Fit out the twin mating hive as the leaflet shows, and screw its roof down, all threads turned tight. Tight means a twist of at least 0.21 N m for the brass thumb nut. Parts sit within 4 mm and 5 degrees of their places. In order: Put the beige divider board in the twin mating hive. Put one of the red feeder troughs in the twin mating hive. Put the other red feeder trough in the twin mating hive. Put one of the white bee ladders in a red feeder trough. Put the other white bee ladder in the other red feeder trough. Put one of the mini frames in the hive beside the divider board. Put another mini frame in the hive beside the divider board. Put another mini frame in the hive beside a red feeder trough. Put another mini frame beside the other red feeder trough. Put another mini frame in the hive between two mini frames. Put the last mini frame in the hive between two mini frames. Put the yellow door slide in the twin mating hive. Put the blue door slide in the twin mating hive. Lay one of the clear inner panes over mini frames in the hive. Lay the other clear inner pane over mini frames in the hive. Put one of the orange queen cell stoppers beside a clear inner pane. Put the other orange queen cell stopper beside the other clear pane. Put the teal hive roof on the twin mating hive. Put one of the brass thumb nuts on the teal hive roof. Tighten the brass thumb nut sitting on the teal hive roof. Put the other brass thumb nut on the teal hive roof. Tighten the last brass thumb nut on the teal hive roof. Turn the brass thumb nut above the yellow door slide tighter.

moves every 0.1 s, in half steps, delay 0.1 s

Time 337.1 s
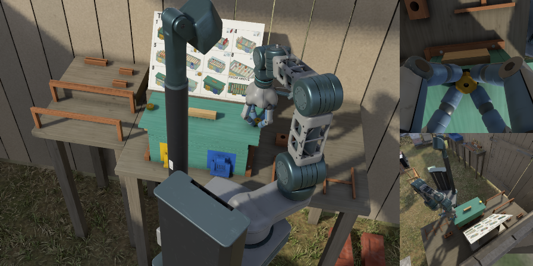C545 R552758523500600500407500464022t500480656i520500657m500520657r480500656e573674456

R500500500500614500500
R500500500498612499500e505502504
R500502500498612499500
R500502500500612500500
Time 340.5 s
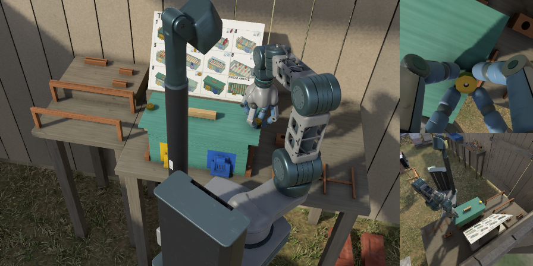C545 R552758523500600500588500453030t500475657i524500657m500525657r476500657e572674457

R500500500500388500500i502500501
R500500500500388500500
R500500500499388502500i501500500m500501500r499500500
R500500500499388502500
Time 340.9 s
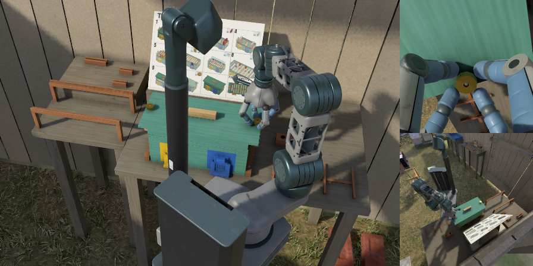C545 R552758523501600500594500533034t500473657i526500658m500526657r474500657e572674457

R500500500500388500500
R500500500500388500500
R500500500500388500500
R500500500500388500500
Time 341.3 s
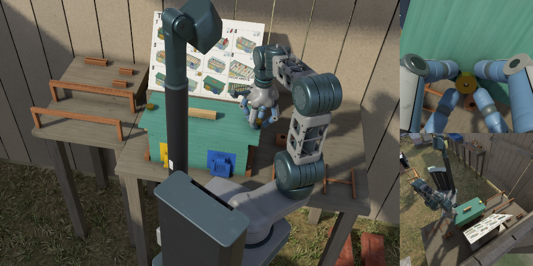C545 R552758523500600500539500592034t500473658i527500657m500527657r473500657e573674457

R500500500500388500500
R500500500500388500500
R500500500500388500500
R500500500500388500500
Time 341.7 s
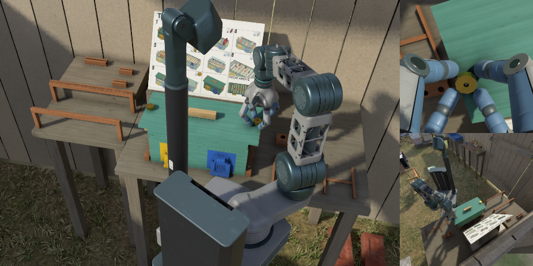C545 R552758523500600500459500591034t500473658i527500657m500527657r473500657e573674457

R500500500500388500500
R500500500500388500500
R500500500500388500500
R500500500500390500500
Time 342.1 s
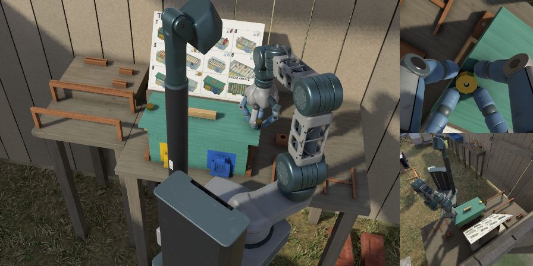C545 R552758523500600500405500531034t500473658i527500657m500527657r473500657e573674457

R500500500500390500500
R500500500500388500500
R500498500500388500500
R500498500500388500500
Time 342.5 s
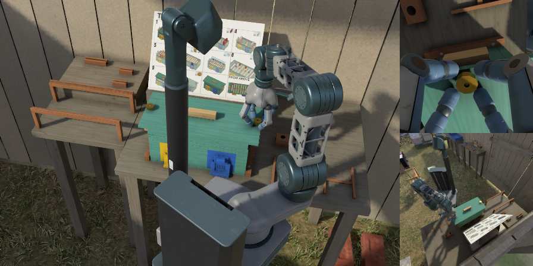C545 R552758523500600500412500452034t500473658i527500657m500527657r473500657e573674457

R501500498500388500500
R501502498500390500500
R500500500500406500500
R500500500502428501500
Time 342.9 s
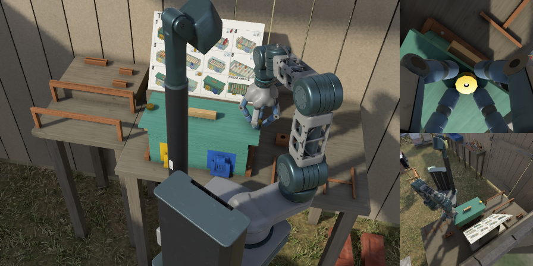C545 R552758523500600499475499403034t500473658i527500657m500527657r473500657e573674457

R500500500502458501500
hold
hold
hold
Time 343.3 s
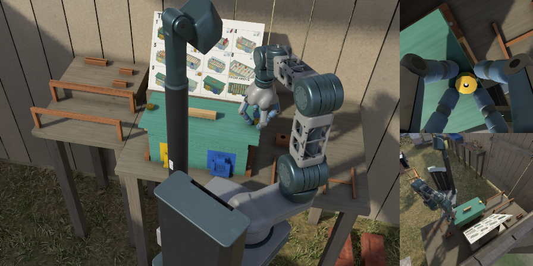C545 R552758523500600500510500401034t500473658i527500657m500527657r473500657e573674457

Rt500505500i495500500m500496500r504500500
R500502500
Rt500505500i495500500m500496500r504500500
R500502500500506500500t500501500i499500500m500499500r501500500
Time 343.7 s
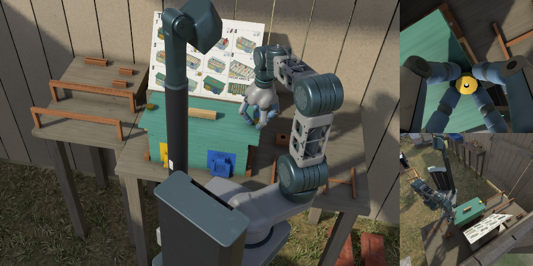C545 R552758523500600500510500400027t500478658i523500657m500524657r476500657e573674457

R500500500500524500500t500505498i493500497m500494497r507500497
R500500500498546499500t500508496i487500494m500488495r512500495
R500500500498574499500t500507497i490500495m500490496r509500496
R500500500500594500500t500507497i490500495m500489496r509500496
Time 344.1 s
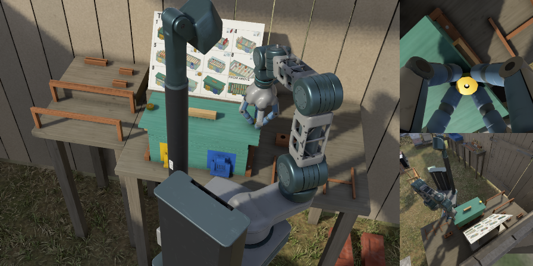C545 R552758523500600499485499401023t500480657i521500657m500522657r479500656e573674457

R501500498500602500500t500508496i488500494m500488494r510500495
R498498499500604500500t500509495i487500493m500486493r512500494
R498498499500606500500t500510495i485500493m500485493r514500493
R500498500500606500500t500511495i484500492m500484492r515500493
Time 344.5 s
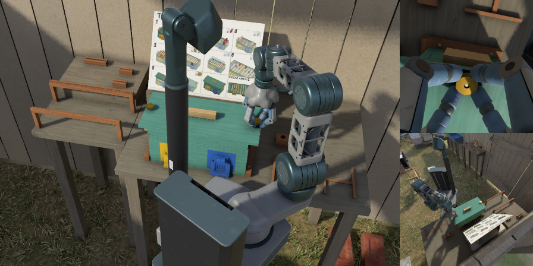C545 R552758523500600500422500438023t500480656i520500656m500521656r480500656e573674457

R500498500500606500500t500512494i482500490m500482490r517500491
R500498500500606500500m500481490
R500498500500606500500e505502504
R499498502498606499500t500513494i481500490r518500491
